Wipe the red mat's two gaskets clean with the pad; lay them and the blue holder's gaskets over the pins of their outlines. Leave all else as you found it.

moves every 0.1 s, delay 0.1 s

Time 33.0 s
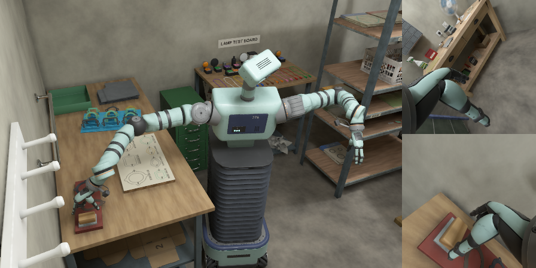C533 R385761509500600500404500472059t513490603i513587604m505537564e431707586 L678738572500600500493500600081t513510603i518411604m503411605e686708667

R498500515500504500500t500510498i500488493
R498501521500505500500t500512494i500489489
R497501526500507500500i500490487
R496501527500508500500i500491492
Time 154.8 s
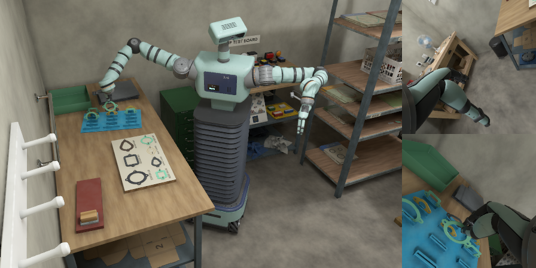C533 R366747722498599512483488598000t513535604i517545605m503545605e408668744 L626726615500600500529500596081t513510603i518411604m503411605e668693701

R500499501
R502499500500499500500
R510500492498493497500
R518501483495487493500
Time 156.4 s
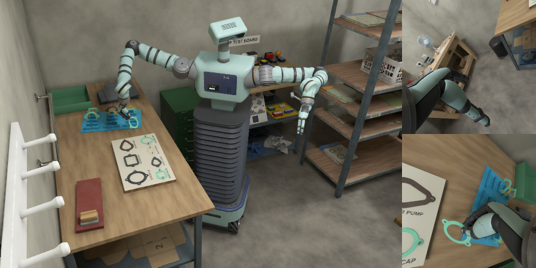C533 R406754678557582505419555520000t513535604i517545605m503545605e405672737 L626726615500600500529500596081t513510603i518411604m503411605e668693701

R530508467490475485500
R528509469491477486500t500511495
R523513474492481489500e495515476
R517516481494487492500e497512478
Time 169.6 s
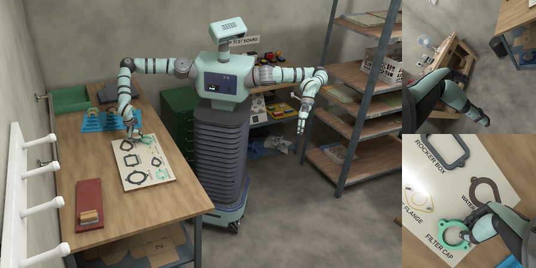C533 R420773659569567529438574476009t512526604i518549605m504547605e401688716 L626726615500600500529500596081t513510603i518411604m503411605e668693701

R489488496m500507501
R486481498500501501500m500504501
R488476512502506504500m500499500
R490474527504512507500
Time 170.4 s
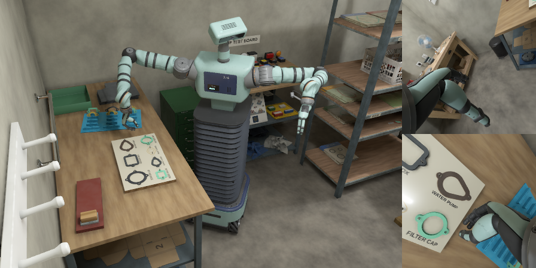C533 R410760674562577513422562506012t513527604i518552605m504552605e404674735 L626726615500600500529500596081t513510603i518411604m503411605e668693701

R488496546509526516500
R488496546509526516500
R489496546509527516500
R489497546509527516500
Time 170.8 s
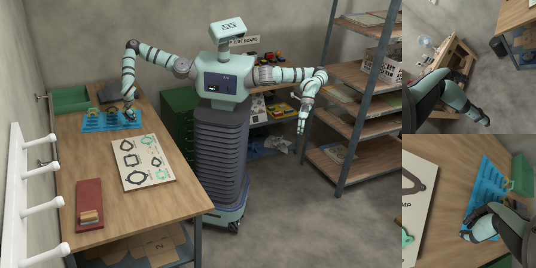C533 R405759692547588504419542541012t513527604i518552605m504552605e408669743 L626726615500600500529500596081t513510603i518411604m503411605e668693701

R489497546509527516500
R489497545509527516500e507494513
R489497545509527516500
R489498545509526516500
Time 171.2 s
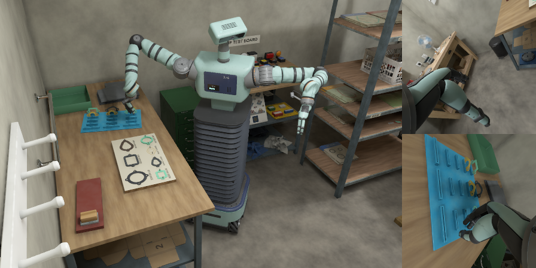C533 R400758714523597501440513579012t513527604i518552605m504552605e413664751 L626726615500600500529500596081t513510603i518411604m503411605e668693701

R489500544509526516500
R489502541508525515500
R491506534507519511500
R493511527505513508500
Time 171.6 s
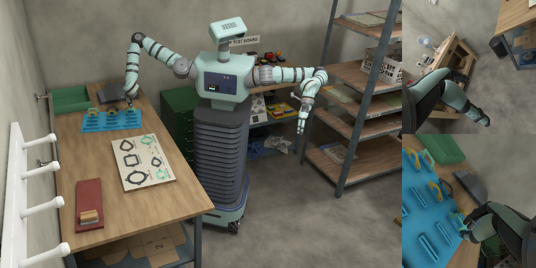C533 R395759732502600508474493596012t513527604i518552605m504552605e414663752 L626726615500600500529500596081t513510603i518411604m503411605e668693701

R495513517503507505500
R498511509
R500506504500500500500
hold
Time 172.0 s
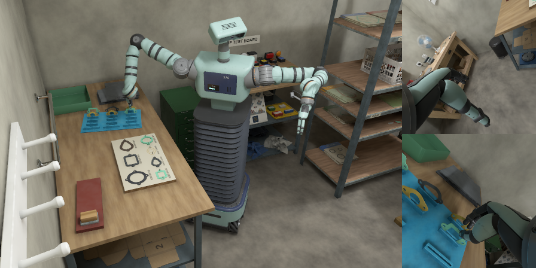C533 R393765739498599512483488598012t513527604i518552605m504552605e412665750 L626726615500600500529500596081t513510603i518411604m503411605e668693701

hold
R500503499
R500508497
R500506498
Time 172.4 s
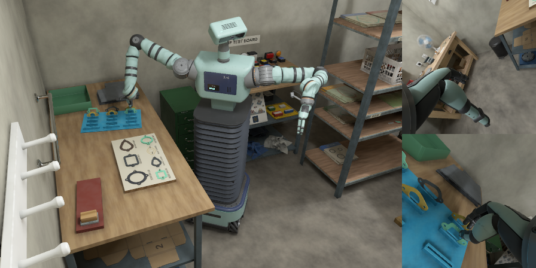C533 R393766738498599512483488598012t513527604i518552605m504552605e411666749 L626726615500600500529500596081t513510603i518411604m503411605e668693701

hold
hold
hold
hold
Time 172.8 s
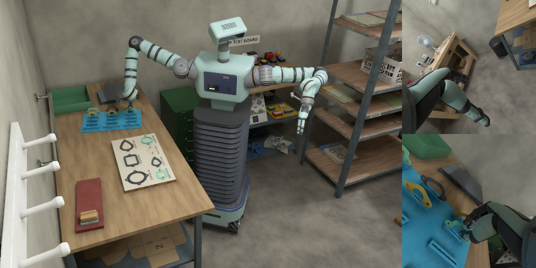C533 R393767738498599512483488598012t513527604i518552605m504552605e410666748 L626726615500600500529500596081t513510603i518411604m503411605e668693701

R501500501t500502500i500499500m500498500
R500501501t500504500i500496500m500496500
Rm500495500
Rt500504500i500496500m500495500
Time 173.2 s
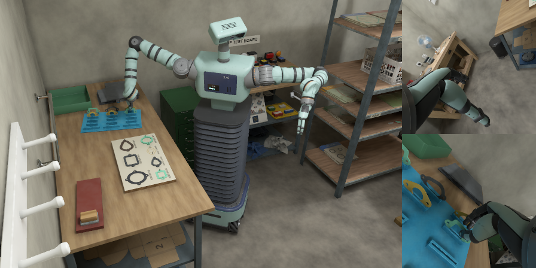C533 R393768738498599512483488598008t513529604i518550605m504549605e410667748 L626726615500600500529500596081t513510603i518411604m503411605e668693701

Rt500504500i500496500m500495500
Rt500504500i500496500m500495500
Rt500504500i500496500
Rt500499500i500496500m500500499
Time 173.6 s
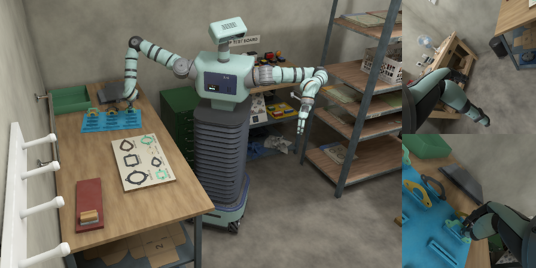C533 R393768738498599512483488598000t513532604i518546605m504545605e410667748 L626726615500600500529500596081t513510603i518411604m503411605e668693701

R501494501t500505498i499498499m500498499
R501489501t501510496i499496498m500497498
R500483500t501514495i499494497m500495498
R500477500e510490513
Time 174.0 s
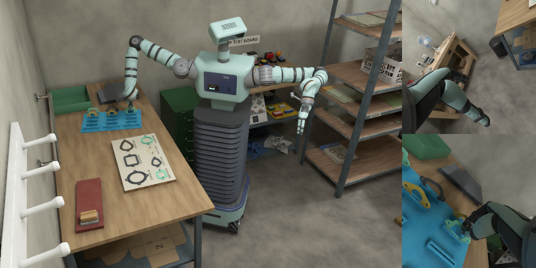C533 R393765738498599512483488598000t513534604i517544605m503544605e412664750 L626726615500600500529500596081t513510603i518411604m503411605e668693701

R501469501i500493497e514487517
R500465501
R500477501
R500492501
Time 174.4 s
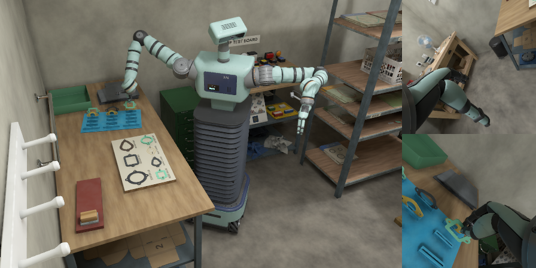C533 R393752738498599512483488598000t513534604i518544605m503544605e418659756 L626726615500600500529500596081t513510603i518411604m503411605e668693701

hold
hold
hold
R508499486498503501500
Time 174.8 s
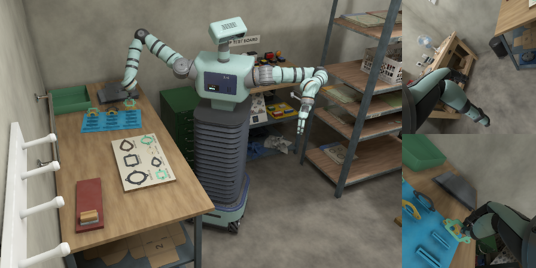C533 R393752738498599512483488598000t513534604i518544605m503544605e418658756 L626726615500600500529500596081t513510603i518411604m503411605e668693701

R516500470495506502500
R521501458493510503500
R524501450491512505500
R526502448490513505500
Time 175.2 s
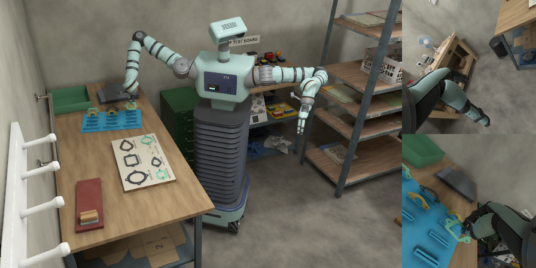C533 R400752723494600505494495600000t513534604i518544605m503544605e412664750 L626726615500600500529500596081t513510603i518411604m503411605e668693701

R527502447489514504500
R528501447489514504500
R528501447490513505500
R527502447489513505500
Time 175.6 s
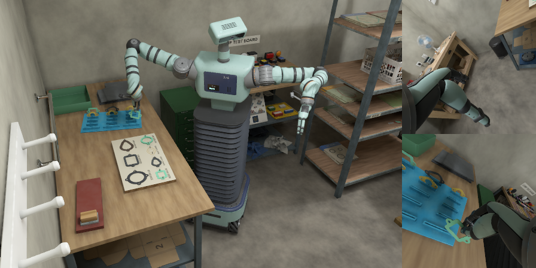C533 R411753699486599492514510598000t513534604i518544605m503544605e405672737 L626726615500600500529500596081t513510603i518411604m503411605e668693701

R527502446489514505500
R527501447489514504500e495518457
R527502447489513504500e498514457
R527502446489513505500e502516453
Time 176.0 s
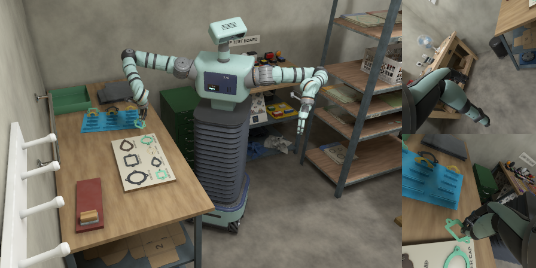C533 R422754674475595481532527591000t513534604i518544605m503544605e402680718 L626726615500600500529500596081t513510603i518411604m503411605e668693701

R528502446489513505500e505518454
R528502446489513505500e508520455
R527502446489514505500e512519455
R527503446489514505500
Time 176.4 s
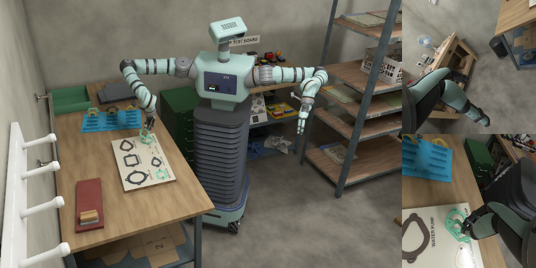C533 R433756649462589474546542578000t513534604i518544605m503544605e405689697 L626726615500600500529500596081t513510603i518411604m503411605e668693701

R527502446488513505500
R527502446488513505500
R527502446489513505500
R527502446489513505500
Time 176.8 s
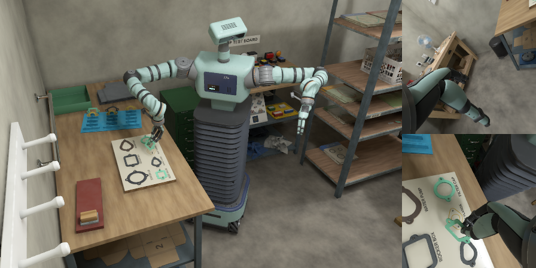C533 R444757625450581470557557559000t513534604i518544605m503544605e416695678 L626726615500600500529500596081t513510603i518411604m503411605e668693701

R527502446488513505500
R526503447488512505500m501495497
R524504450489512505500
R520509458491510504500
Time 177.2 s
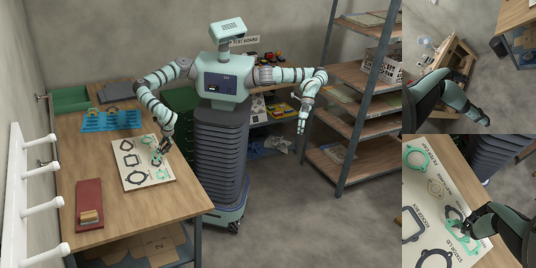C533 R455758601438572470561569538000t513534604i518544605m504543605e433699661 L626726615500600500529500596081t513510603i518411604m503411605e668693701

R515513468493506503500
R509516481496503502500
R503516491497501501500
R500509497
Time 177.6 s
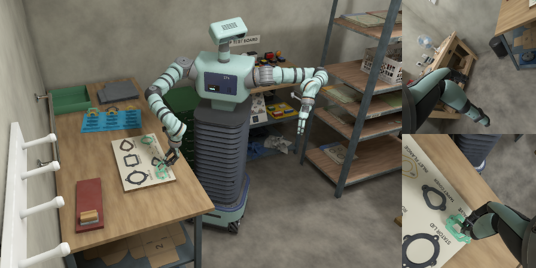C533 R460764588432567471562574527000t513534604i518544605m504543605e444704655 L626726615500600500529500596081t513510603i518411604m503411605e668693701

R499502500499500500500
hold
hold
hold
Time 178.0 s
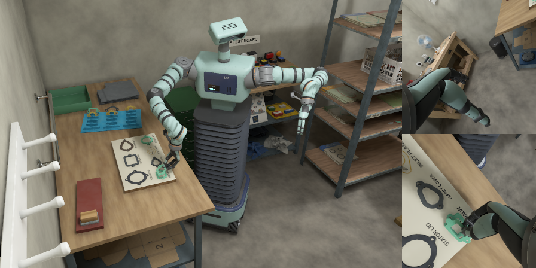C533 R460766588432567470562574526000t513534604i518544605m504543605e444705655 L626726615500600500529500596081t513510603i518411604m503411605e668693701

hold
R498498502
hold
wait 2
R499502502500502500500
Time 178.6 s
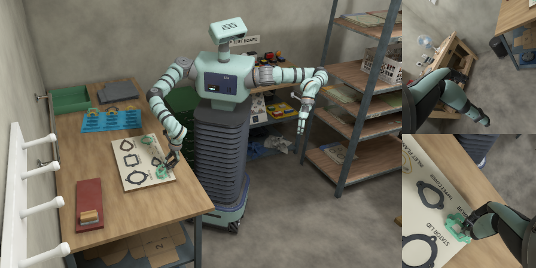C533 R460766588432567470562574526000t513534604i518544605m504543605e444705655 L626726615500600500529500596081t513510603i518411604m503411605e668693701

R499507502501503500500
R500510501
R501510501
R501509502
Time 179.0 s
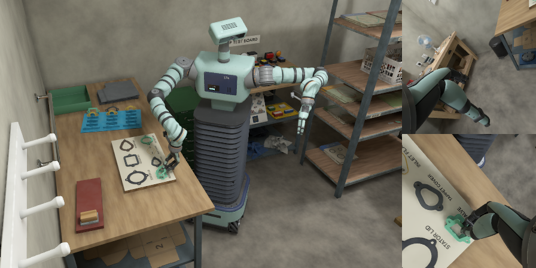C533 R460770588431567473562574526000t513534604i518544605m504543605e446707655 L626726615500600500529500596081t513510603i518411604m503411605e668693701

R501508503
R500504502
hold
hold
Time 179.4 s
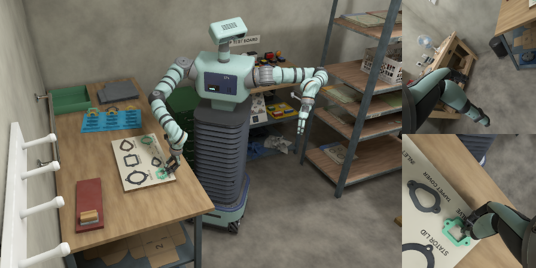C533 R461773588431567473562574525000t513534604i518544605m504544605e446709655 L626726615500600500529500596081t513510603i518411604m503411605e668693701

Rt499497499i500503500m500504500
Rt500497499
Rt501498499i500503500
Rt501496499i500503500m501504500
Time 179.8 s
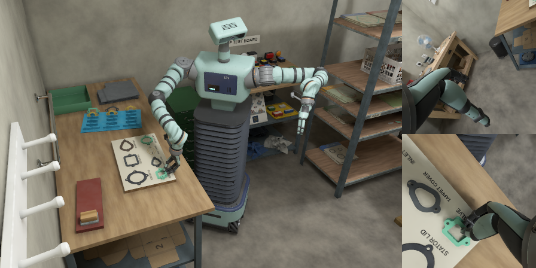C533 R461773588431567473562574526001t513533603i518546605m504546605e446709655 L626726615500600500529500596081t513510603i518411604m503411605e668693701

Rt499493500i500501500m501505501
Rt498495501
Ri500499500m500505502
Rm499503502
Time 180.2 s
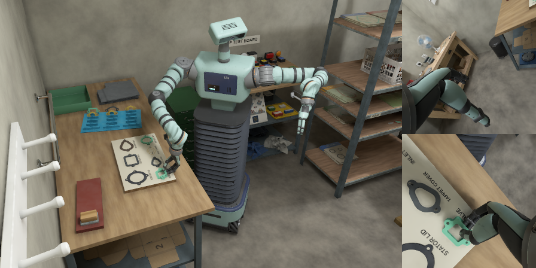C533 R461773588431567472562574525008t512527603i518548605m505547604e446709655 L626726615500600500529500596081t513510603i518411604m503411605e668693701

Rm499501501
Rm499500501
R500500501
Rm499500501
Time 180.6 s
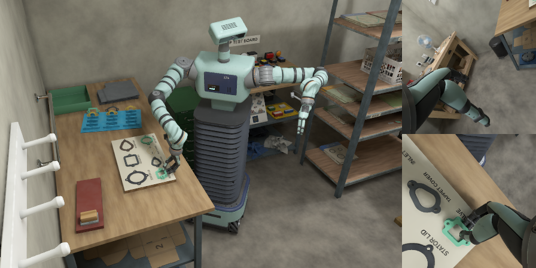C533 R461773588431567473562574526008t512527604i518547605m504547605e446709655 L626726615500600500529500596081t513510603i518411604m503411605e668693701

R499499501m500501501
Rm500502502
Rm501504501
Rt501500501i499504501m500506500
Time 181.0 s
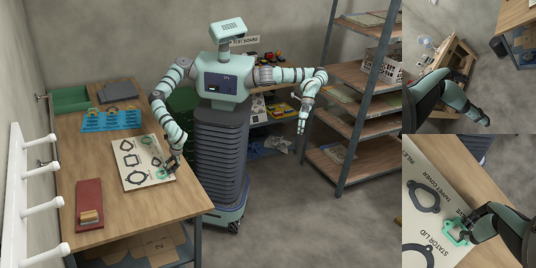C533 R461773588431567472562574526007t512527604i518547605m504546606e446709655 L626726615500600500529500596081t513510603i518411604m503411605e668693701

R503497503m500507500
R507494505m499508500
R510488506m499507501
R510481508
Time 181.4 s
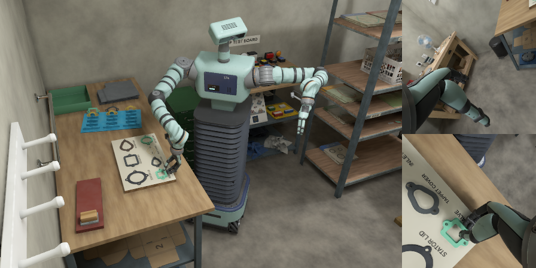C533 R463771589431567472562574526012t512526605i517551606m503552605e446707655 L626726615500600500529500596081t513510603i518411604m503411605e668693701

R496474520502497498500m500499500
R478473534505494497500
R465481544508490496500m500497500
R460490550510488495500
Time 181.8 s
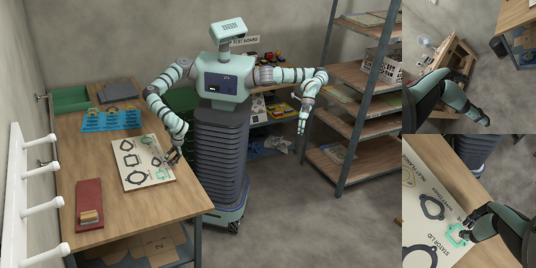C533 R459762600435570471562571533013t512526605i517551606m503553605e431700663 L626726615500600500529500596081t513510603i518411604m503411605e668693701

R459495553511487495500m500499500
R460497552511487495500
R460498552511487494500
R459498553511487494500
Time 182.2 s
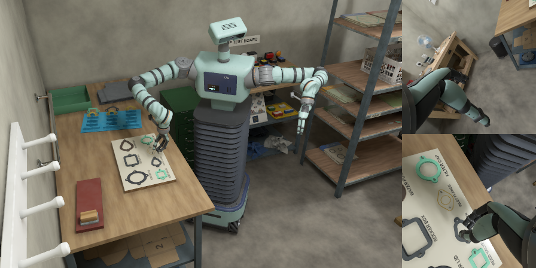C533 R443760622447579470558560555012t512527605i517551606m503552605e413695682 L626726615500600500529500596081t513510603i518411604m503411605e668693701

R459497553510487495500
R459497552510487495500
R460498552511487495500
R460498552511487495500
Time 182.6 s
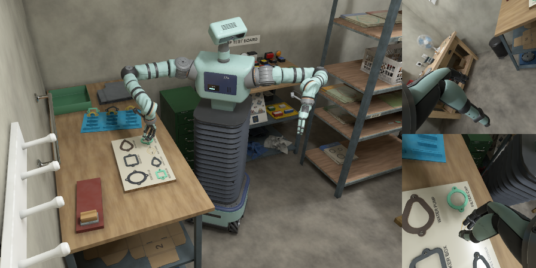C533 R429760643459587472551548571012t512526605i517551606m503552605e405690698 L626726615500600500529500596081t513510603i518411604m503411605e668693701

R460498552511487495500
R460498552511486495500
R460497552511486495500
R460497552510487495500
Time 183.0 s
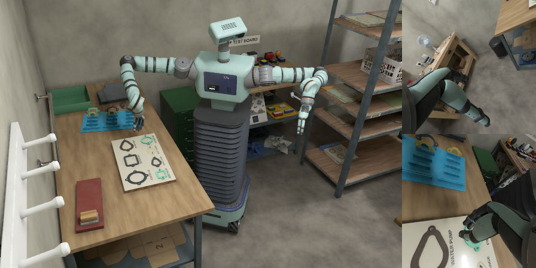C533 R412760666471593478538532587012t512526605i517551606m503552605e402682717 L626726615500600500529500596081t513510603i518411604m503411605e668693701

R460498552510487495500
R460498552511486495500
R460498551511486495500
R460498551510486496500
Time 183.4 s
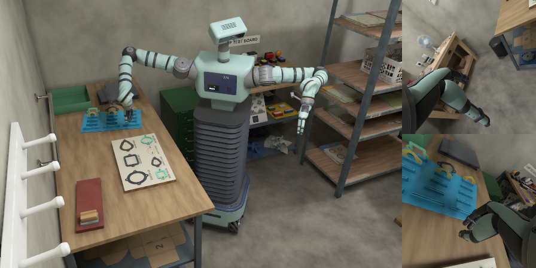C533 R396759689483598488521516596012t512526605i517551606m503552605e403676732 L626726615500600500529500596081t513510603i518411604m503411605e668693701

R460498552510486496500
R460498552510487495500
R461498551510487495500
R463500549510487496500
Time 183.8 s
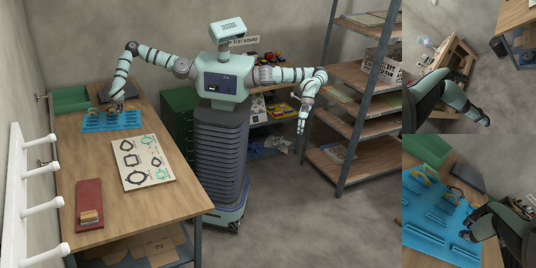C533 R378759714494600501499499600012t512526605i517551606m503552605e407671742 L626726615500600500529500596081t513510603i518411604m503411605e668693701

R467505543508489497500
R474510535506492498500
R483513523504495499500
R491514513502497500500
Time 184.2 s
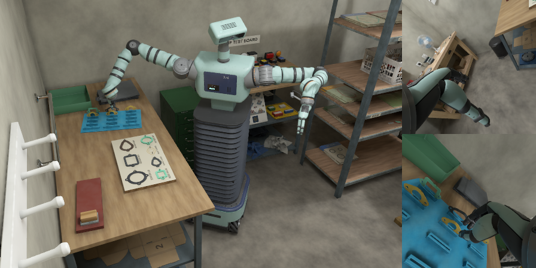C533 R366763731499599511485489598012t512526605i517551606m503552605e407672742 L626726615500600500529500596081t513510603i518411604m503411605e668693701

R496508506
hold
hold
hold
hold
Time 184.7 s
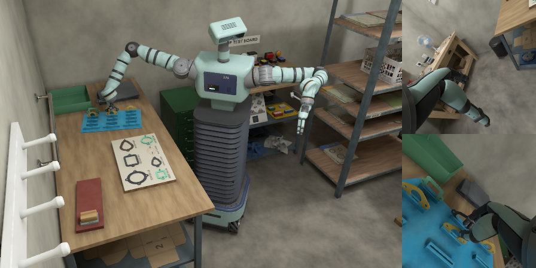C533 R364766733498599512483488598012t512526605i517551606m503552605e406673742 L626726615500600500529500596081t513510603i518411604m503411605e668693701

hold
R501499501
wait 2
R500503501
R500507501
hold
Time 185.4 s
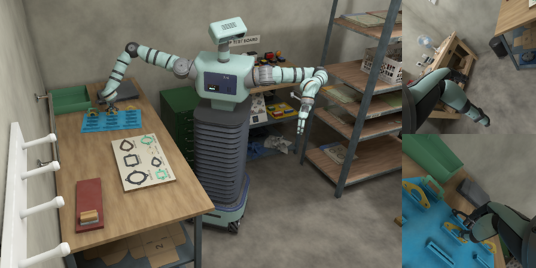C533 R364768733498599512483488598012t512526605i517551606m503552605e405674741 L626726615500600500529500596081t513510603i518411604m503411605e668693701

hold
R501499500
hold
hold
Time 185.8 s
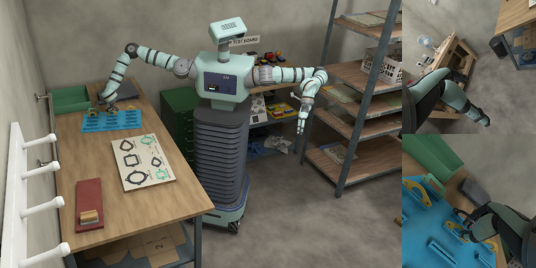C533 R364768733498599512483488598012t512526605i517551606m503552605e405674741 L626726615500600500529500596081t513510603i518411604m503411605e668693701

hold
R500500501t500506500i500493500m500495500
hold
R500500501t500506500i500492499m500495500
Rt500506500i500494499m500495500
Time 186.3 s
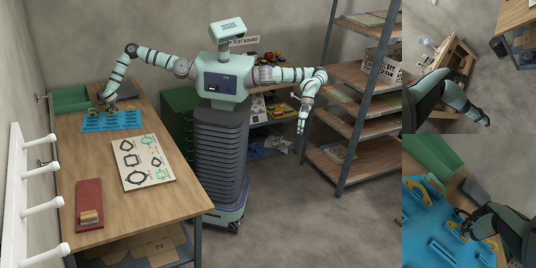C533 R364769733498599512483488598001t513532605i517545606m503547605e405675740 L626726615500600500529500596081t513510603i518411604m503411605e668693701

Rt500505500m500495500
Rt501505498i500496498m500499499
Rt501510496i500492497m501499498
R501498501t502514493i499490495m501498497
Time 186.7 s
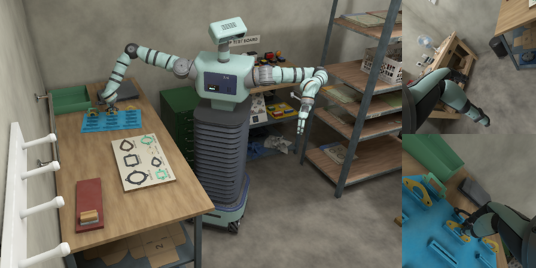C533 R364769733498599512483488598000t513533605i518543606m503545605e405675740 L626726615500600500529500596081t513510603i518411604m503411605e668693701

R501494501i499491496
R500488501t501513495i499489496m500496499
R500482501
R501477501
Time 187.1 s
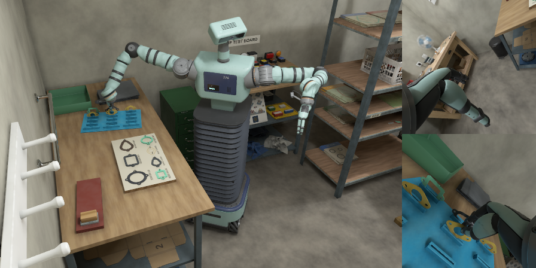C533 R364765733498599512483488598000t513534604i519542606m504545605e406672742 L626726615500600500529500596081t513510603i518411604m503411605e668693701

R501469501
R501465501
R500476501t502515495i497493497
hold
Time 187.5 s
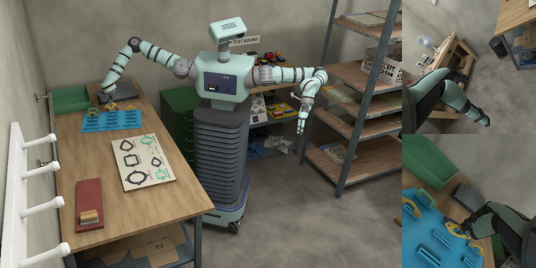C533 R364753733498599512483488598000t512533605i519541605m504545605e410667747 L626726615500600500529500596081t513510603i518411604m503411605e668693701

hold
hold
Rt503514495i499490496
R503498499
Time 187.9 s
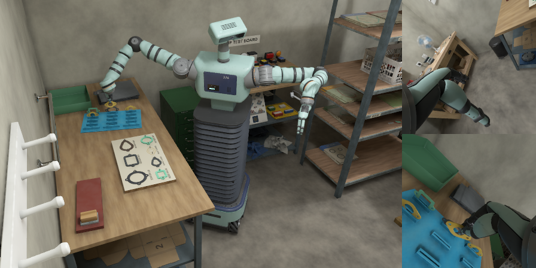C533 R364753733498599512483488598000t512534605i518543606m503545605e410667747 L625726615500600500529500596081t513510603i518411604m503411605e668693701

R511499490497504502500e500503503
R519500480494508503500
R525501473492511504500
R528501470491514504500
